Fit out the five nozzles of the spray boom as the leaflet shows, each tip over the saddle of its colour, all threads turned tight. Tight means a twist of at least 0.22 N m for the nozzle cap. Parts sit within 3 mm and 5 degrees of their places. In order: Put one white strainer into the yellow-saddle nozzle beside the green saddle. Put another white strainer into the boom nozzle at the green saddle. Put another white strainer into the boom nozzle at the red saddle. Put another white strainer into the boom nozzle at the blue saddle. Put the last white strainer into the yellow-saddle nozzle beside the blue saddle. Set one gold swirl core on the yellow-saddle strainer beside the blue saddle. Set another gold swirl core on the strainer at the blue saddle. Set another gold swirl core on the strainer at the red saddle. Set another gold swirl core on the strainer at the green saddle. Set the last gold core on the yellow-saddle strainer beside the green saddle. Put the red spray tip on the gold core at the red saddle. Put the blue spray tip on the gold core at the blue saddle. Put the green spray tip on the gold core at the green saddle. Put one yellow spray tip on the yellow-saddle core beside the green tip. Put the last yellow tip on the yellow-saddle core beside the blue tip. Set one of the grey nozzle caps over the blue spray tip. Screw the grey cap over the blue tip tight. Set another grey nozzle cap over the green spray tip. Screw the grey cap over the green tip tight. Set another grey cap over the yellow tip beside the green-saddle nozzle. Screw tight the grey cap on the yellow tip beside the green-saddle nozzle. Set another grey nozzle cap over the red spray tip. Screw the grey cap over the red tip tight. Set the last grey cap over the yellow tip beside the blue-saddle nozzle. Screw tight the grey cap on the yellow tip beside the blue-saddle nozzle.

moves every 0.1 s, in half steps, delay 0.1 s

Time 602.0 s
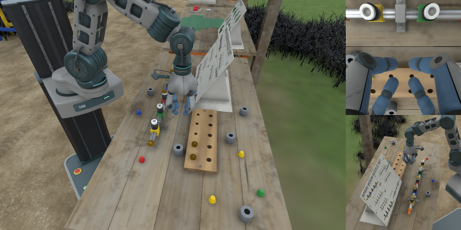C541 R506625396499600501581500558033t500474658i526500658m500526658r475500658e445522411

R539518411
R538518415
R532514426
R524510447
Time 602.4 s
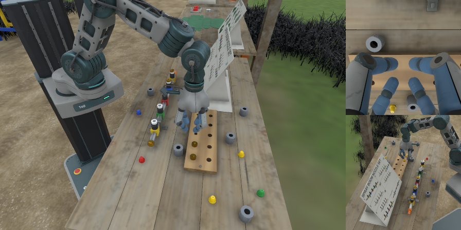C541 R515629376499600501581500558033t500474658i526500658m500526658r475500658e455531399

R515506469
R506502489
R500500497
hold
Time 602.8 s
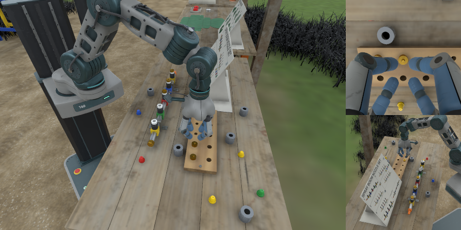C541 R517630372500600500581500558033t500474658i526500658m500526658r475500658e457533397

hold
R500500500
hold
R500510500
R500526500
R500544500
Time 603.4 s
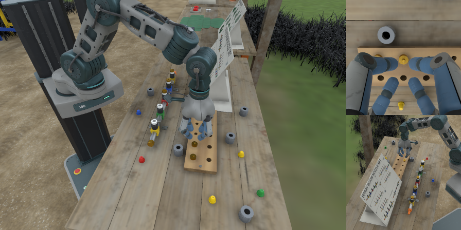C541 R517631372500600500581500558033t500474658i526500658m500526658r475500658e458534397

R500558500
R500558500
R500544500
R500526500
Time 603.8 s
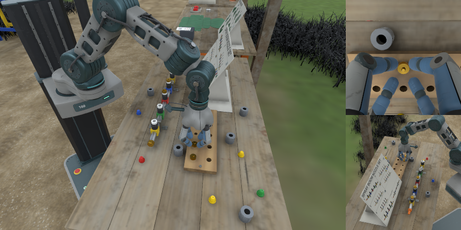C541 R517642372500600500581500558033t500474658i526500658m500526658r475500658e462538395

hold
hold
Rt500506500i494500500m500495500r505500500
hold
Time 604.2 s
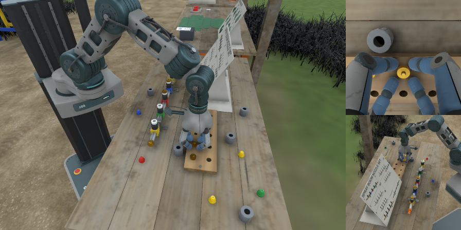C541 R517643372500600500581500558032t500475658i526500658m500526658r475500658e462538395

Rt500506500m500495500r505500500
Rt500506500i494500500m500495500r505500500
Rt500506500i494500500m500495500r505500500
Rt500504500i494500500m500497500r505500500
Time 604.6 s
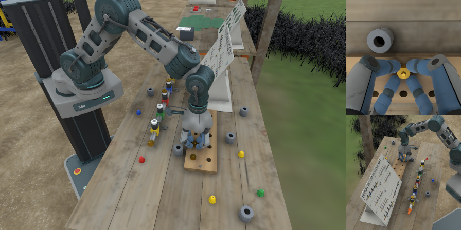C541 R517643372500600500582500558020t500482658i520500658m500520658r480500658e462538395

Rt500505497i492500496m500492496r507500496
Rt500514492i479500488m500478488r521500488
Rt500522486i467500478m500467478r532500478
Rt500524485i465500475m500464475r535500476
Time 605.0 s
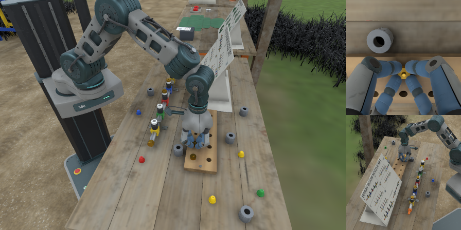C541 R517643372500600500581500558015t500484657i517500657m500519657r483500657e462538395

R500506500r534500477
R500496500t500521487i466500476m500466476r532500477
R500488500t500515491i475500483m500475483r524500483
R498470504i474500481m500474482r525500482
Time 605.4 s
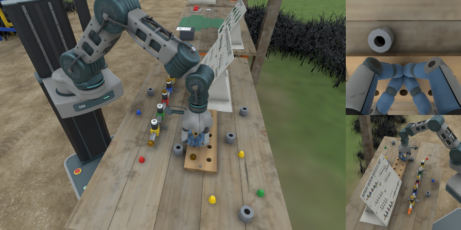C541 R517642372500600500581500558004t500489654i512500655m500513655r489500654e461537395

R491454511t500516490i473500481m500473481r526500481
R475448532t500517489i472500480m500472480r527500480
R457448551
R446454568
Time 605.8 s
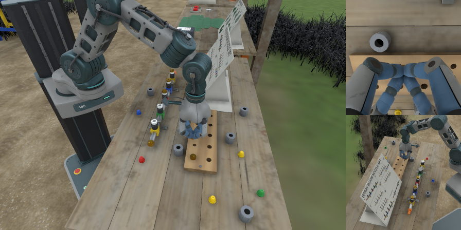C541 R512632378500600500581500558004t500489654i512500655m500513655r489500654e454530400

R438460575
R437466576
R435466577
R437466579
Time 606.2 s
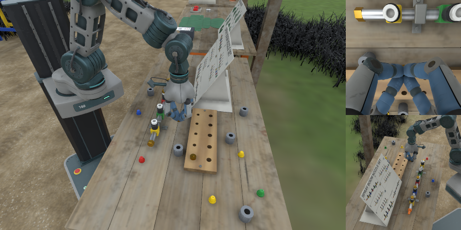C541 R499625393501600500582500558004t500489654i512500655m500513655r489500654e440521409

R438466577
R441468575
R444470569
R455476554
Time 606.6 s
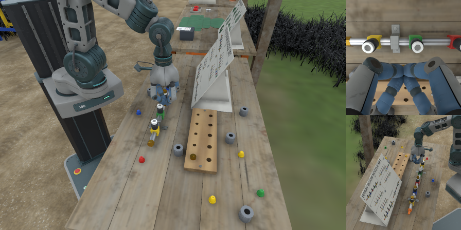C541 R487618408501600500582500558004t500489654i512500655m500513655r489500654e424517416

R469484537
R485492519
hold
hold
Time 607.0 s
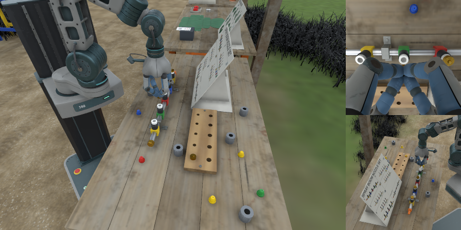C541 R483616413500600500582500558004t500489654i512500655m500513655r489500654e419517417

hold
R500518500
R499538499
R499546499
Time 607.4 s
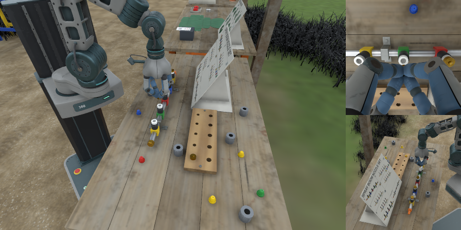C541 R483620413500600500581500558004t500489654i512500655m500513655r489500654e421517417

R501540499
R500530500
R500520500
hold
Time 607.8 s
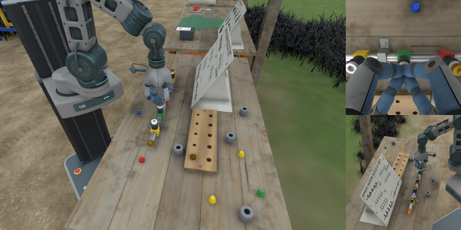C541 R483626413500600500581500558004t500489654i512500655m500513655r489500654e426517417

R500502500
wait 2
Rt500514491i475500483m500475483r524500483
Rt500503497i489500493m500489493r510500493
Rt500490502i507500501m500506501r493500501
Rt500485504i513500503m500513503r486500503
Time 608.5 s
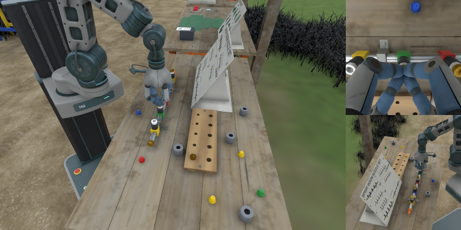C541 R483626413500600500581500558005t500488653i512500654m500512654r488500654e426517417

Ri516500504m500515504r485500504
Rt500492502i515500503m500513503r488500503
Rt500498500i505500501m500505501r496500501
Ri499500500m500501500
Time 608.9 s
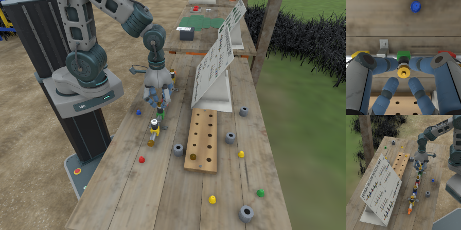C541 R483627413500600500581500558034t500474657i528500658m500527658r474500657e426517417

R500490500m500498500
R500474500i498500500
R506462486
R518460464
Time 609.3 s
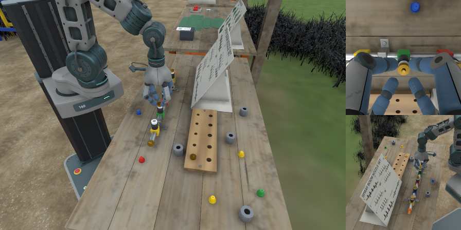C541 R483622412500600500581500558032t500475657i525500658m500526658r474500657e423517416

R533474439
R545496422
R551514411
R551520408
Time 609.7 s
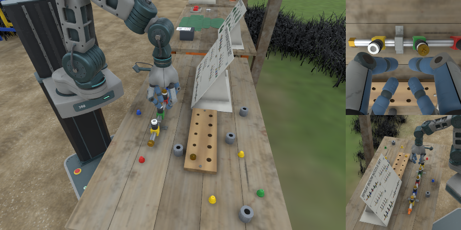C541 R490619400500600500581500558032t500475657i525500658m500525658r474500657e428518413

R551522408
R551522408
R551522408
R551522408
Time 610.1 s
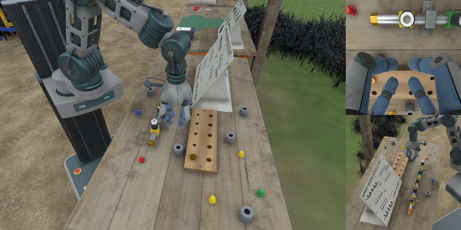C541 R502624378499600501581500558032t500475657i525500658m500525658r474500657e444524401

R549522412
R546522415
R540518426
R530512444
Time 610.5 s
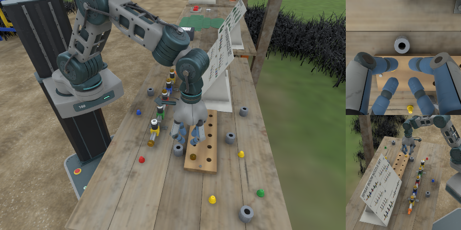C541 R512629361499600501581500558032t500475657i525500658m500525658r474500657e454534391

R519508468
hold
hold
hold
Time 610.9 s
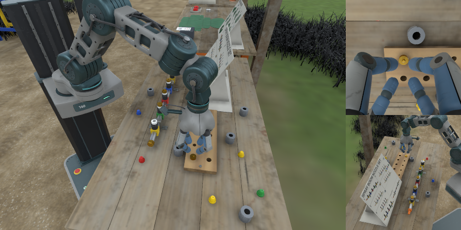C541 R514630357500600500581500558032t500475657i525500658m500525658r474500657e456537389

hold
hold
R500516500
R500536500
R500554500
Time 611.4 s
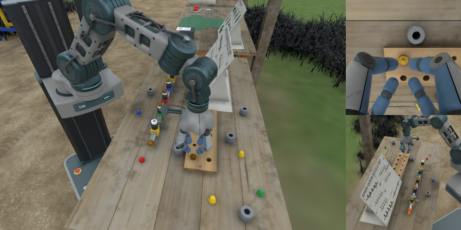C541 R514632357500600500581500558032t500475657i525500658m500525658r474500657e457538388

R500560500
R500550500
R500536500
R500518500
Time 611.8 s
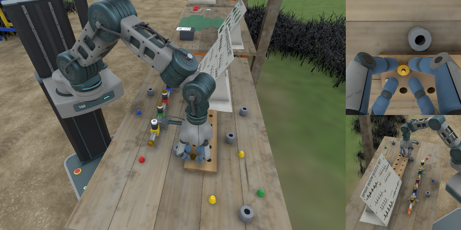C541 R514643357500600500581500558032t500475657i525500658m500525658r474500657e460541387

hold
hold
Rt500504500i495500500m500495500r504500500
hold
Rt500504500r504500500
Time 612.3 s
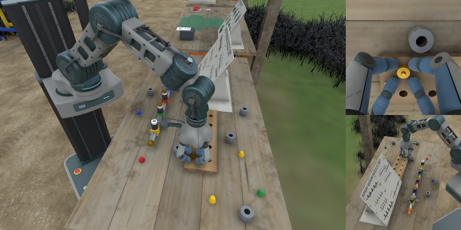C541 R515643357500600500581500558028t500477657i524500657m500523657r476500657e460542386

Rt500504500i495500500m500495500r504500500
Rt500504500i495500500m500495500r504500500
Rt500504500r504500500
Rt500499500i501500500m500501500r504500500
Rt500504498i493500497m500493497r506500497
Rt500513493i479500489m500479489r519500489
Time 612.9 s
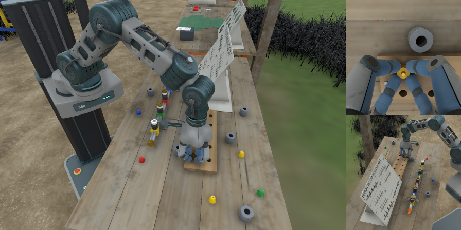C541 R515643357500600500581500558018t500481657i519500657m500518657r482500657e460542387

Rt500522487i467500479m500468479r530500480
R500500500t500523486i465500476m500466476r533500477
R499490499r532500478
R496478498t500515492i473500482m500475483r524500484
R494464500t500515491i473500481m500474482r525500483
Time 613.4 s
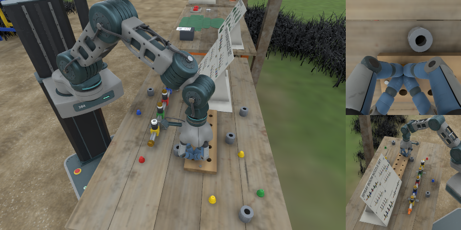C541 R514642357500600500581500558005t500488654i512500654m500511654r489500654e459541387

R476452501t500516490m500473481r526500482
R449450501i472500480r526500481
R428452508
R417458526
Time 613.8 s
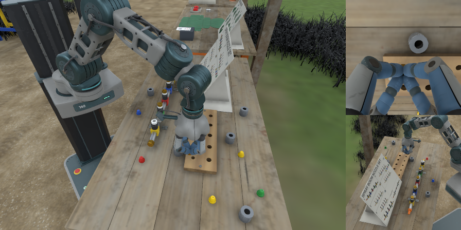C541 R508633357500600500581500558004t500488654i512500655m500511654r489500654e450532389

R421462547
R430464563
R440464573
R444464580
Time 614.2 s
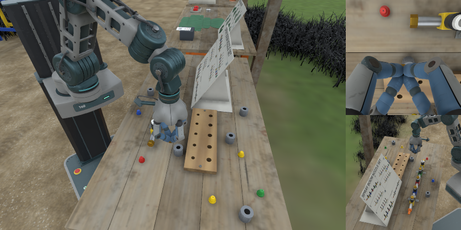C541 R492625367501600500581500558004t500488654i512500655m500511654r489500654e435522398

R450464581e437472559
R454466579
R463472568
R473480550
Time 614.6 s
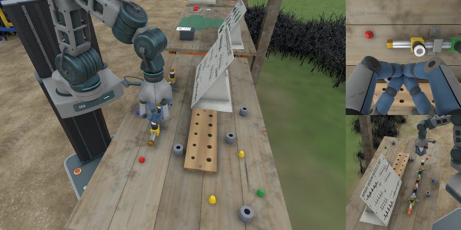C541 R483619381501600500582500558004t500488654i512500655m500511654r489500654e425518407

R484488529
hold
hold
R500500500
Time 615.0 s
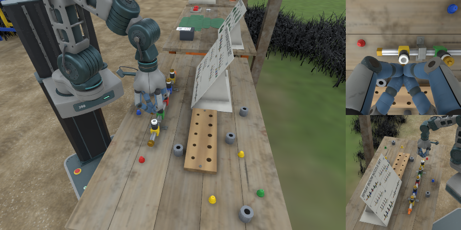C541 R479616388500600500581500558004t500488654i512500655m500511654r489500654e419517411

hold
hold
hold
R503518500
R503538500
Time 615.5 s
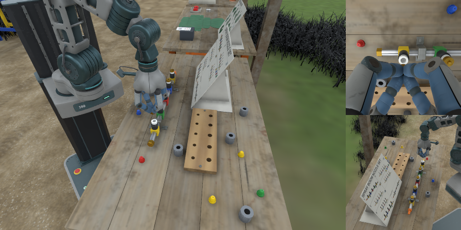C541 R479616388500600500581500558004t500488654i512500655m500511654r489500654e420517410

R501546501
R500540500
R500530500
R500520500
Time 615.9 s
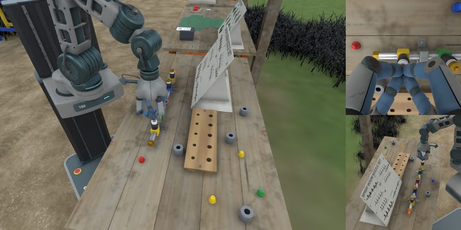C541 R479624388500600500581500558004t500488654i512500655m500511654r489500654e424517409

R500510500
hold
hold
Rt500514492i475500483m500476483r523500484
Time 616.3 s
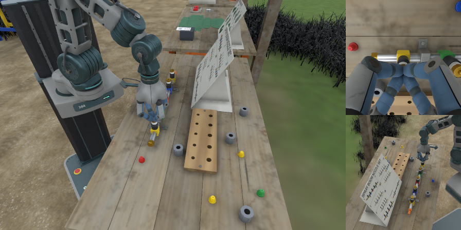C541 R479626388500600500581500558004t500488654i512500655m500511654r489500654e425518408

Rt500504497i489500492m500490493r509500493
Rt500492502i507500501m500508501r492500502
Rt500487504i513500503m500514503r486500504
Rt500485505i515500504m500516504r485500505
Ri513500503r488500503
